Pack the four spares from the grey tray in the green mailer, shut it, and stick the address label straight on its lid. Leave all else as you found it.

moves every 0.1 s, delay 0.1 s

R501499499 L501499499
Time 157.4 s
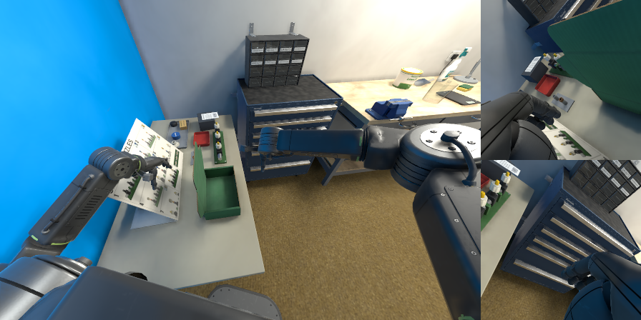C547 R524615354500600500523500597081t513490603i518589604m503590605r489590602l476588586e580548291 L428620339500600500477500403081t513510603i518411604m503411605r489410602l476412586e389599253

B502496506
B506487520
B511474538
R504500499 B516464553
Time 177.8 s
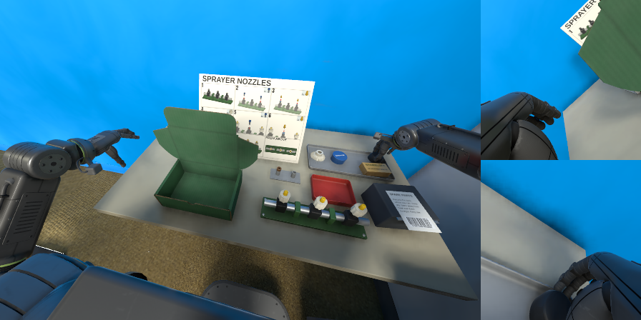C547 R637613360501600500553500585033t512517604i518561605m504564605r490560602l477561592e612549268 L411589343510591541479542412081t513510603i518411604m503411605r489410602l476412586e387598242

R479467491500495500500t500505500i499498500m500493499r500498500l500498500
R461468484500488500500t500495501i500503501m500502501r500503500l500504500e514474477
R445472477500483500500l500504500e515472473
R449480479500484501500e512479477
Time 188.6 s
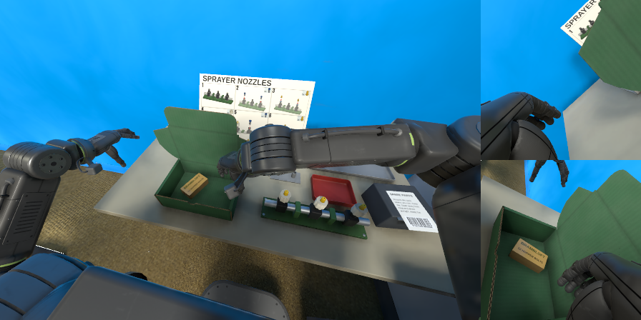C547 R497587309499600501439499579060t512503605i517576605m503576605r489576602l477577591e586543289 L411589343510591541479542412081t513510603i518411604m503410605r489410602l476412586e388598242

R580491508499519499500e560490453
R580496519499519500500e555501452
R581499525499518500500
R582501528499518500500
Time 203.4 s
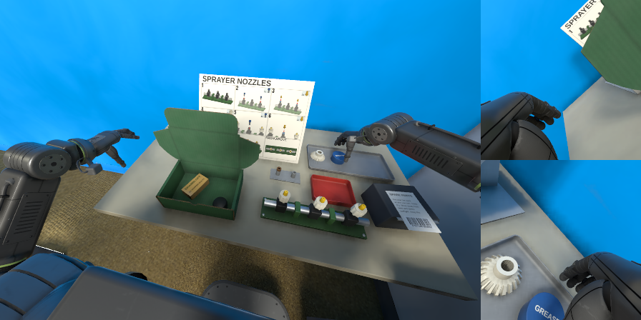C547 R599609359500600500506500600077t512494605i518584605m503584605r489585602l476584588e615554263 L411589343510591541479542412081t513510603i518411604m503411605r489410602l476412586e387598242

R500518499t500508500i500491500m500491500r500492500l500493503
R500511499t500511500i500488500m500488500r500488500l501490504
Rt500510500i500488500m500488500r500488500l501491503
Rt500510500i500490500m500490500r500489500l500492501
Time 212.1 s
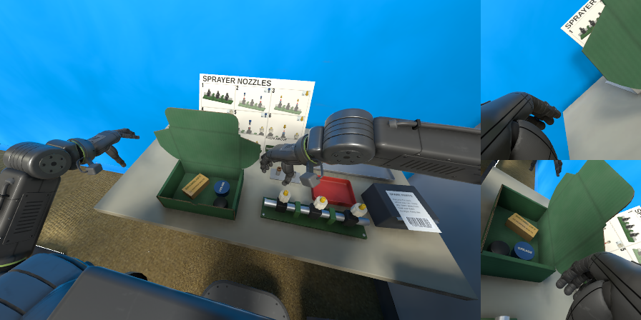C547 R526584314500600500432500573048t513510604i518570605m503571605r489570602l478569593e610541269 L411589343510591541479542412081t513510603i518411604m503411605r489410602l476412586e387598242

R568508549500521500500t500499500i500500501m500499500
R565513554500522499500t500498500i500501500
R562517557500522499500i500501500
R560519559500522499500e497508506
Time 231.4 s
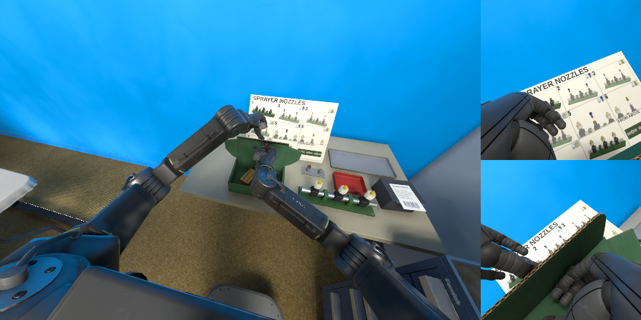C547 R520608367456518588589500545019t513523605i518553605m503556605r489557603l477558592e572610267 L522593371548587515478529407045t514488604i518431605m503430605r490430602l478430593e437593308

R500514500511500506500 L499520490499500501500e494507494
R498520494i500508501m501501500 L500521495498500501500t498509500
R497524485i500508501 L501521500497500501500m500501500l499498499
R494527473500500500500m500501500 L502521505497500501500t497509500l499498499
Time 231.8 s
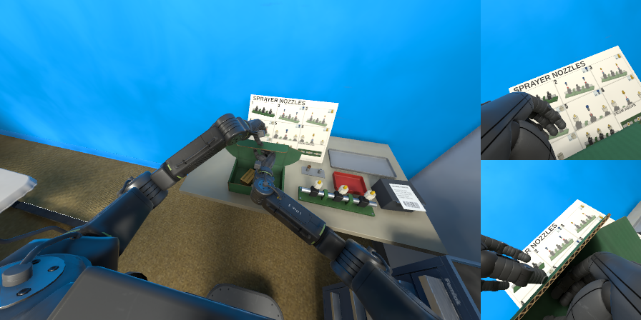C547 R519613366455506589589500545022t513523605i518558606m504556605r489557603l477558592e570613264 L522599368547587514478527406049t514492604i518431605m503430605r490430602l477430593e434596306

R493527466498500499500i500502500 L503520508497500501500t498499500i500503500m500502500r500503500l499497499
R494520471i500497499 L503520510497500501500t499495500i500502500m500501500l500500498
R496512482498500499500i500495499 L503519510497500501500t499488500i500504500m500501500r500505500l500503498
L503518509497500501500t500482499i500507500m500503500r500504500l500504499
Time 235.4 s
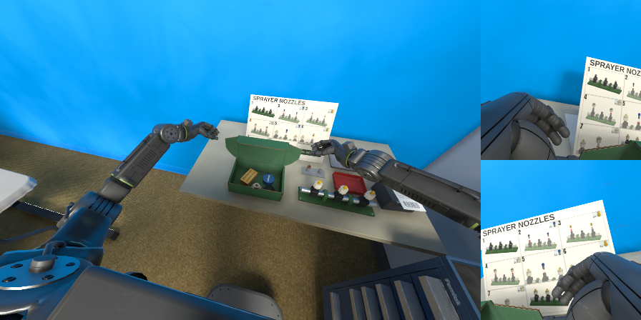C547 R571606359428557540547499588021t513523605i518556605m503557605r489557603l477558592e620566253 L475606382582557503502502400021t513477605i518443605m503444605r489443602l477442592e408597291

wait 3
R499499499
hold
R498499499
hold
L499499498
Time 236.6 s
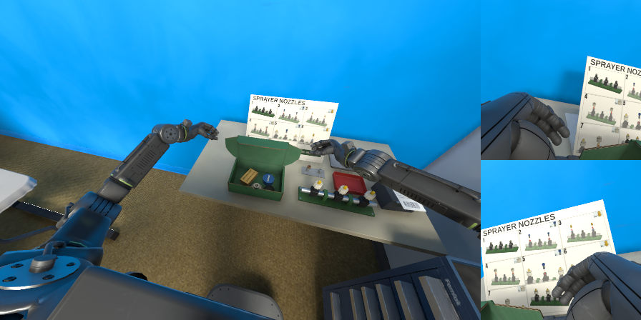C547 R571606359428557540547499588021t513523605i518556605m503557605r489557603l477558592e620566254 L474606382582557503503501400021t513477605i518443605m503444605r489443602l477442592e407597290

R489509507500501499500 L514509502
R482515511 L522514503
R478517513 L526517503
R478517512 L526517502
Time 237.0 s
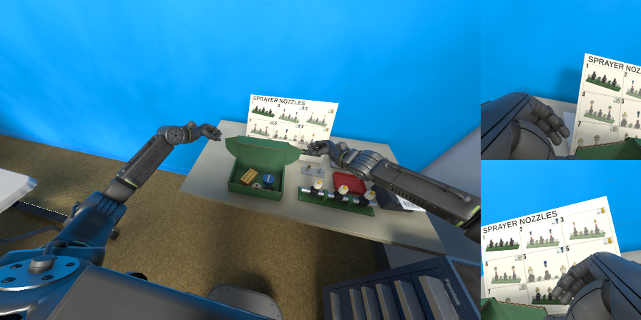C547 R567609362428557540548498588021t513523605i518556605m503557605r489557603l477558592e618568256 L479609383582557503502501400021t513477605i518443605m503444605r489443602l477442592e410598291

R479516511 L525516500
R482513508 L520513499500500500500
R488509505 L513508499
hold
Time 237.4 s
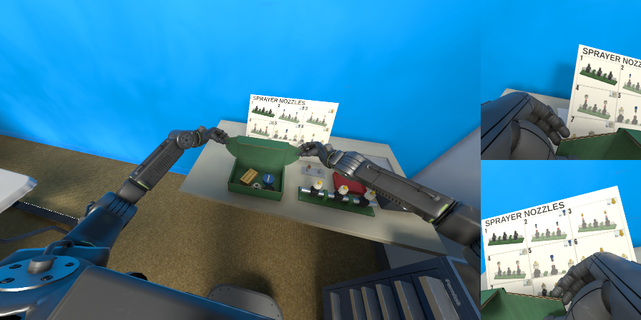C547 R561614365429557540548498588021t513523605i518556605m503557605r489557603l477558592e614574260 L486614384582557503502501400021t513477605i518443605m503444605r489443602l477442592e415601293

L503501499
Rt500506500i500495500m500495500r500494500l500495500 Lt500494500i500505500m500505500r500504500l500506500
hold
Rt500506500i500495500m500495500r500494499l500495500 Lt500494500i500505500m500505500r500505500l500506500
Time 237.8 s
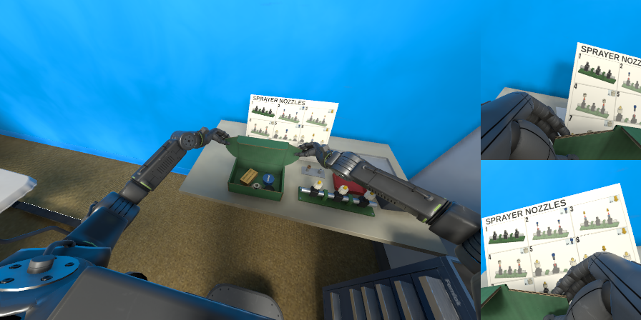C547 R560615366429557540548498588016t513525605i518554605m503554605r489554603l477556592e612576261 L487615384582557503502501400016t513475605i518446605m503446605r489446602l476445592e416602293

Rt500506500i500495500m500495500r500494499l500495500 Lt500495500i500505500m500505500r500505500l501506500
Rt500505500i500495500m500495500r500494500l500495500 Lt500495500i500505500m500505500r500505500l501506500
Rt500506500i500494500m500495500r501499500l500495500 Lt500495500i500506500m500505500r500505500l500506500
Rt500501500i500494500m500495500r501501500l500495500 Lt500498500i500506500m500505500r501500500l500505500
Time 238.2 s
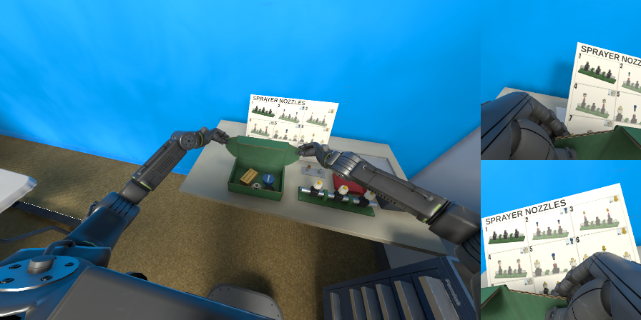C547 R560615366429557540548498588003t513532605i518547606m503547605r489549603l477549592e612576261 L487615384582557503502501400003t513469605i518453606m503453605r489451602l477453592e416602293

Rt500500499i500495500m500495500l500495500 Lr500501500
Rt501509497i499496498m500498499r500498499l500495500 Lt501486495i500506497m500503498r500502499l500503500
Rt502523491i499491495m500496497r500497499 Lt503474488i499510494m500505496r500503499
Rt504533483i499487492m501494495r500496498 Lt504467482i499514492m501507495r501504498
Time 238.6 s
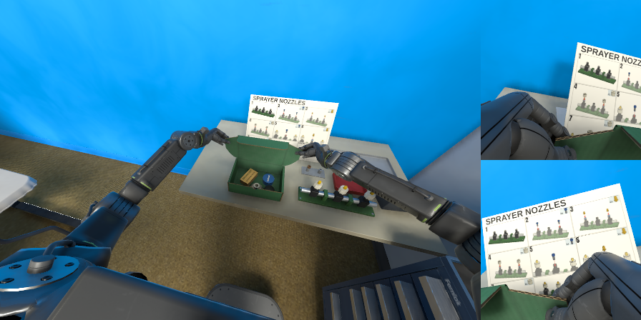C547 R560615366429557540548498588000t512532605i517543606m503545606r490548602l476543592e612576261 L487615384582557503502501400000t513467605i518457605m503454606r489452602l477457592e416602293

Rt505533482i499484491m501492495 Lt504470483m501509495r501505498
Ri499482491m501490495r501496498l500499500 Li500516492
Rt505529484 Li501517492r500504499
hold
Lt504472484m500510495
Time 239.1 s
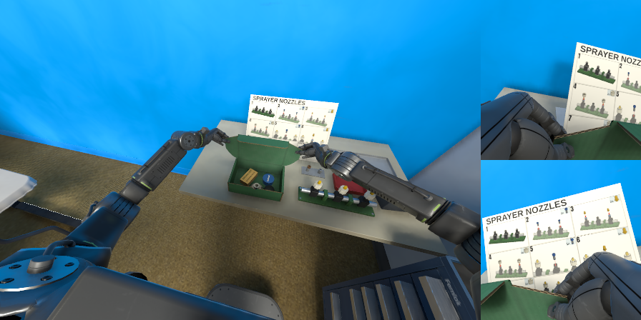C547 R560615366429557540548498588000t513536604i518545606m504546605r490548602l476541592e612576261 L487615384582557503502501400000t513465604i516455605m504454605r490452602l477458592e416602293

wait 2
R498499495500506500500 L498499495500494500500
R496499491500512500500e497519492 L498500491500488500500
R494500487500518500500e494528489 L499500486500482500500r501505498
R493499485500523501500 L500500483500477500500
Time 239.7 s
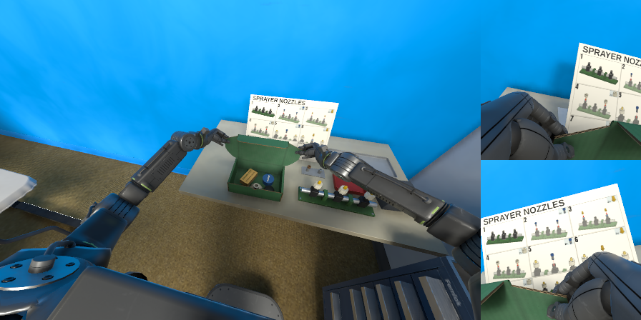C547 R560615365430558543552498586000t513536604i518545606m504546605r490548602l476541592e612578260 L487615383582557506507501400000t513465604i517455605m503454605r489452602l477458592e416602291

R492499486500525501500 L501500483500474499500
R490499486501527501500 L503500483500473499500
R488500486501528501500 L505500482500472499500
R486500486502528501500 L506500481500472499500
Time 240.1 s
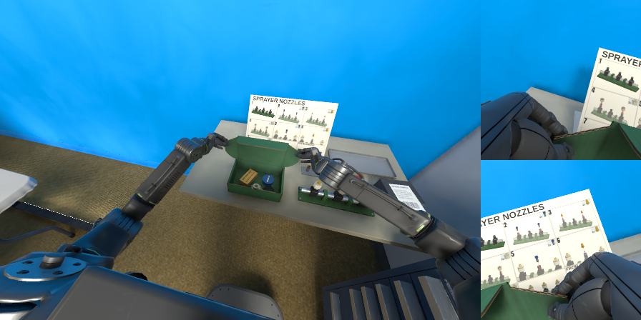C547 R558615362443558558571499571000t513536604i518544605m504547605r490549602l476541592e609587257 L487615379578557526530502405000t513465604i517456605m503454605r490452602l477458592e419611284

R484500486502528501500e471526513 L508501481501471498500
R482500488502527501500 L509501482501472498500
R483500490502524501500 L509501484501475498500
R474496495503517501500e455533509 L509501487501480499500e536513487
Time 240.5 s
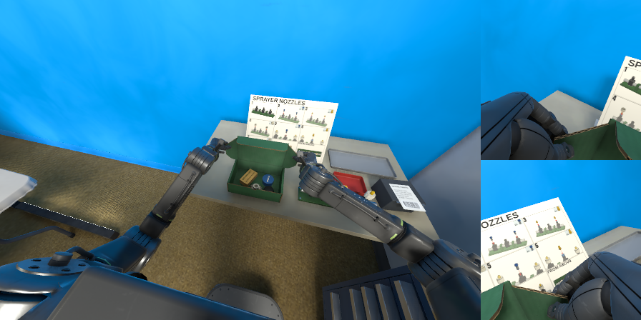C547 R555615358462556574588498547000t513536604i518545606m504547605r490549602l476541592e602595260 L488615374568556548557502418000t513464604i517455605m503454605r490453602l477458592e432620276

R474494498503513501500e422566486 L509501489500484499500e526507493
R487500496501511500500e413572471 L507500491500488499500e517503497
R500506495499509500500i498480490m500490495r499500500e430556471
L504500496
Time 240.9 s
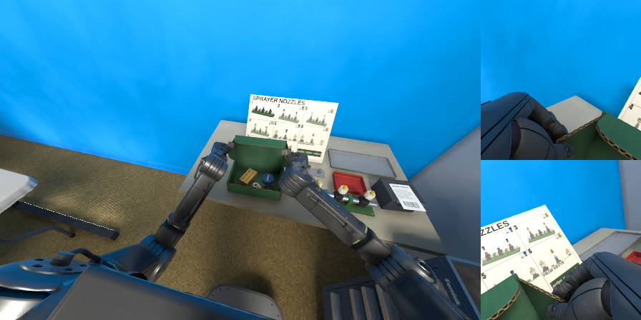C547 R548613358474553580595498532000t514536604i518546606m504545605r490545600l476541592e584611259 L490615372557555560572502430000t514464604i517454605m503456604r490456601l477458592e441623273

R505506496499503500500t503529484i498480490m500491496r500499500
hold
hold
R498500499 L502500499
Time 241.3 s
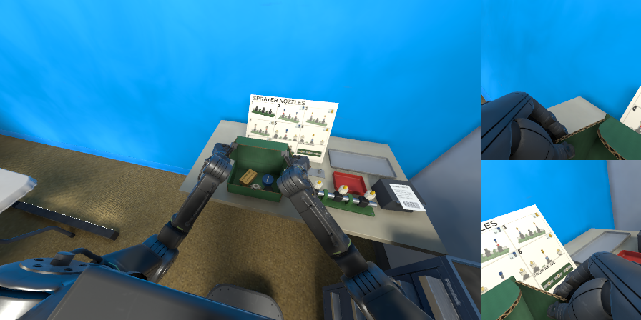C547 R551615357479555581596498527000t513536604i518545606m502546605r490546601l476541592e574618254 L491615371556555562574501433000t514465604i517455605m503455604r490456601l477458592e443624272

R493501498501498500500t502522489i499486493m502493496e492504496 L505501495501502500500t501479489i500513494m501506497r500501500
R488503495502496499500t501517492i499488495m501495497e488508491 L509503490503504500500t500484493i500510496m501504498
R484505492504493499500t500514495i497490496m501496498r500499500e490510486 L511505486505507499500t499487495i499508497m500503499
R482507489506492498500t498512496i495491497m500497499r500502501e496509482 L511508482506508499500t498490496i498507497m500502499r499499501
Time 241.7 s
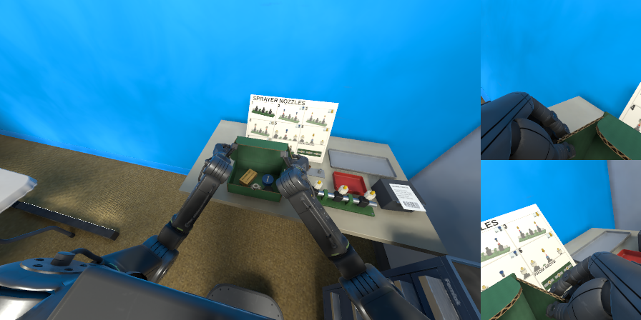C547 R550616356478554581596498528000t515535604i522546606m504545604r490545601l476541592e573619253 L492615370556555562573502432000t515465604i519454606m504455604r490456601l477458592e442624271

R483511487508492497500t498509497i497491497 L509511481508508498500t497491497i499507498
R485515485510494497500t498508497i498491497m500498499 L508515480509507498500t497493497m500502499
R488519484511496497500t498507497 L505519480511505498500t497494498i500508497
R490523483511497497500t498507498 L502522481512503497500t496494498m500503499
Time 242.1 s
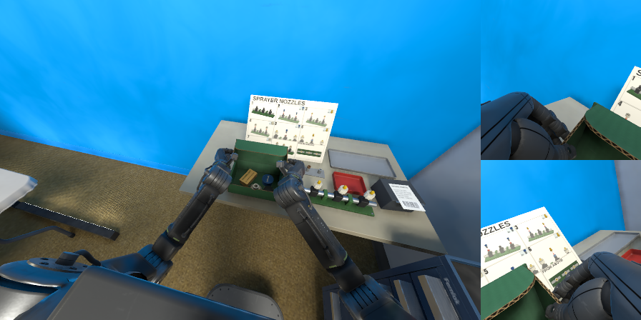C547 R546618353474549583594493533001t514534605i518550607m503547605r490547602l476541592e572622247 L494618365561549562568507427002t514466604i518450607m503453605r489455602l477458592e439626266

R492525483512499497500t498507498i500489497 L500525481512501497500m500502499e500508462
R494527484512500498500t498507498m500497499 L499527483512500497500t497493498e501506465
R496527485512502499500 L498527485511498496500t498493498e501504470
R497524487511503499500t500507498m500498499 L497525487510497496500m500501500e502502476
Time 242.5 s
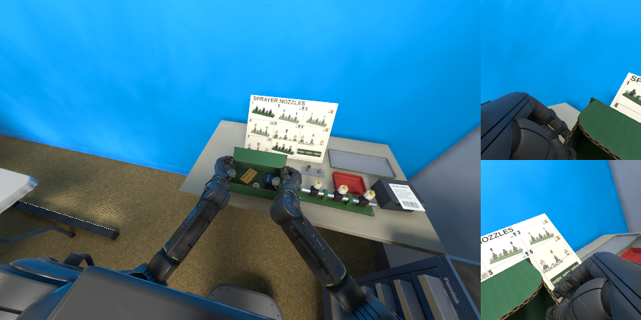C547 R544625347476537590594485532004t512533605i518551608m503547605r490547602l476541592e571625237 L493625359563537568569515429004t512468605i519449607m503454605r489455602l477458592e439628252

R498521489509504500500i499489496 L497521489509496496500e504502481
R498517492508504500500 L498517492507496497500t500494498e506502486
R499512495 L499512494504497498500t501495498e505501491
Rt502506498 L500507496502498499500e503500496
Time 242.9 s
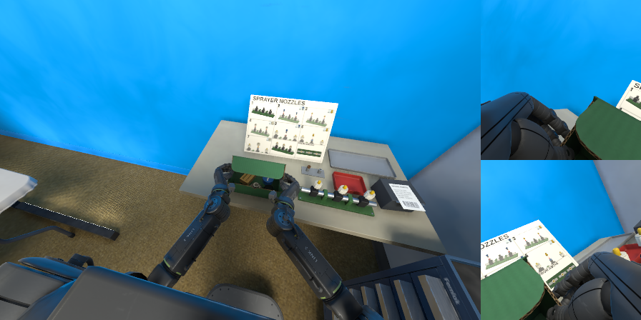C547 R544630344480529594595481526002t511533605i519550607m503546605r490547602l476541592e569626234 L492630357561529574572518433003t511467605i519449606m503453606r489455602l477458592e439629248

R499503498
hold
hold
L501500499
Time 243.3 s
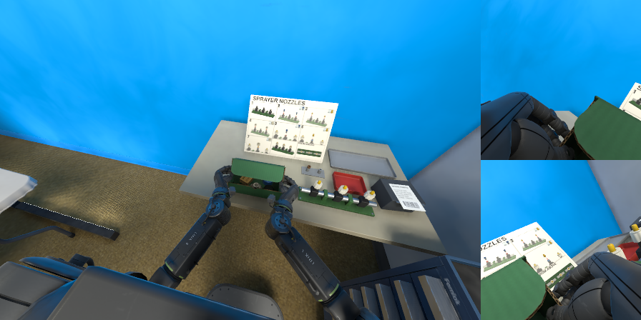C547 R543632343481526595595481524002t512533605i519550607m503546605r490547602l476541592e568627233 L492632356560527575574519435002t512467604i519450606m503454606r489455602l477458592e440629246

Lt501496499i499507498
Lt500499500i499502500
L501500500500501500500t500501500i500499500m500499500l500499500e494499506
Lt500501500i500499500m500498500r500498500l500498500e491499508
Lt500502500i500499500m500498500r500497500l500497500
Lt500503500i500498500m500497500r500497500l500497500e492499507
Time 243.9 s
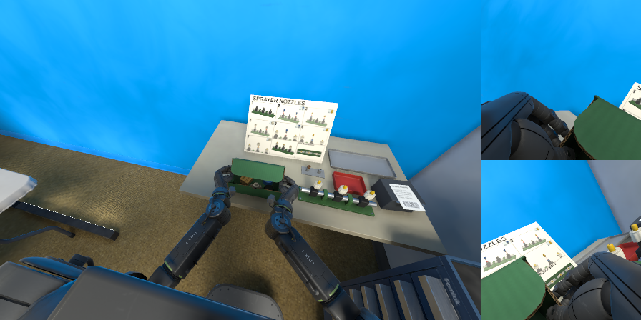C547 R543632343481526595595481524002t512533605i519550607m503546605r490547602l476541592e568627233 L492632356560527575573519435005t512468604i519448607m503452606r489455602l477457592e439629247

L500499499t500506500i500495499m500494500r500493500l499494500
L498499494t500507500i499495498m500493500r500492500l500489500
R499500499500500500500 L495499488t501502500i499500499m500499500r500497500l500494500
L490498480t501505500i499498500m500496500r500495500l500493500
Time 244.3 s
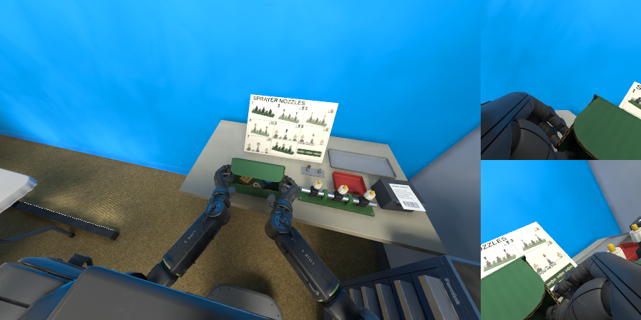C547 R543632343481526595595481525002t513533605i519549607m503546605r490547602l476541592e568627233 L492632356561527575573519434016t512473604i519444606m503446606r489448602l476450592e437628248

L485496475t501510500i500493500m500492500r500491500l500489500
L476489477500502501500t500515500i500487500m500486500r500488501l500486500
L470480483500505503500t500517500i500484500m500484500r500486501l500482499e457487491
L472467493499513509500t500516500i500486500m500484500r500485500l501486499e434476515
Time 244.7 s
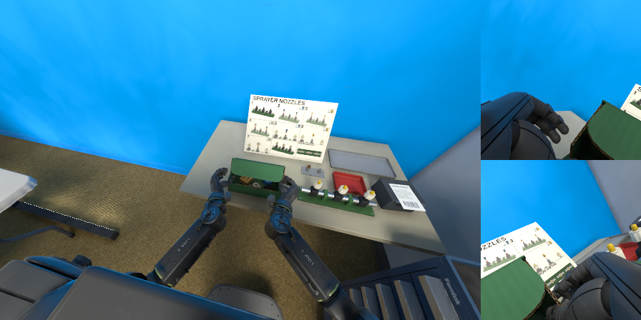C547 R543632343481526595595481524002t513533605i519549607m503546605r490547602l476541592e568627233 L488631349561527575573519434033t513483605i518436606m503438606r489438602l476437592e432628243

L481457500498523516500r500488499e417461541
Rm500500501 L497453504497530522500l501497499e414447563
L512455504496534525500l500497499e424436575
L528461503496535527500l500498499
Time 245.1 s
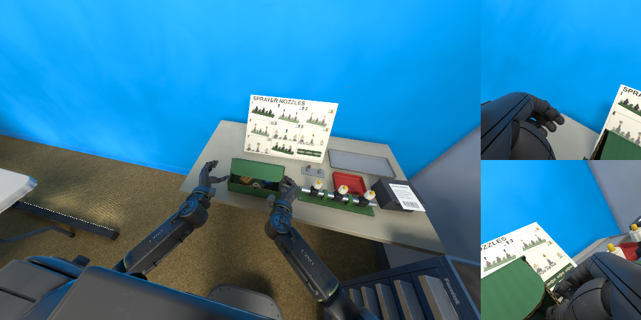C547 R543632343481526595595481524002t513533605i519549607m503546605r490547602l476541592e568627233 L482620348569536562556526422063t513498605i518423606m503422606r489423602l477423591e411619251

L540466502496536527500
L549472502496536527500
L553477501496536527500
Rt500505499i499492498 L555487500496536527500l500501501
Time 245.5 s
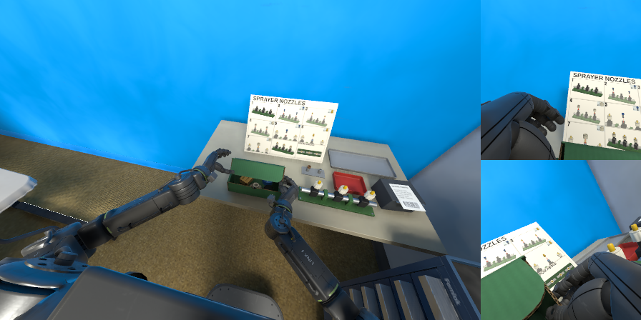C547 R543632343481526595595481524002t513533605i519549607m503546606r490547602l476541592e568627233 L495609348573561529510533406064t513499605i518422606m503422606r489422602l477421590e399597281

L557496499496536527500
Rm500499499 L559505498497536527500l500499500
Rt500506498i499491497 L560510497497536526500l500499500
Rt501507498 L556512497497534524500
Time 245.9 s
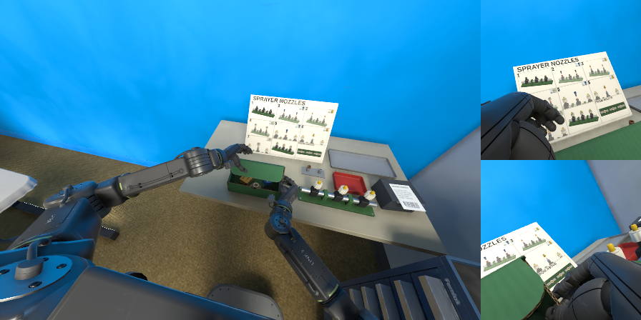C547 R543632343481526595595481524002t513533605i519549607m503546606r490547602l476541592e568627233 L509609347561579505472527408064t513499605i518422606m503422606r489422602l477422590e406588296

L549510497497529521500
L535506497498521515500
Rm500499499
Rt501506498
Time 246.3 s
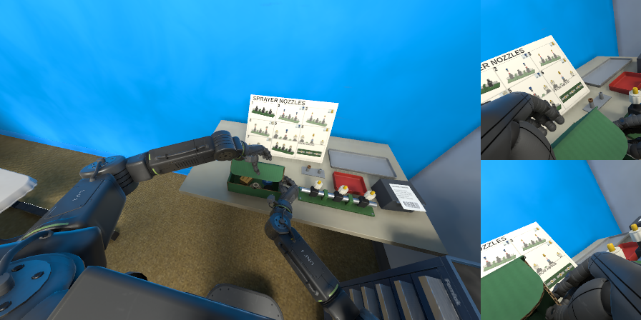C547 R543632343481526595595481524002t513533605i519549607m503546605r490547602l476541592e568627232 L523613346540591485440514422064t513499605i518422606m503422606r489422602l477421590e420581309

hold
Ri499492497 L501500499
hold
Rt500507498i498490496 L500501500
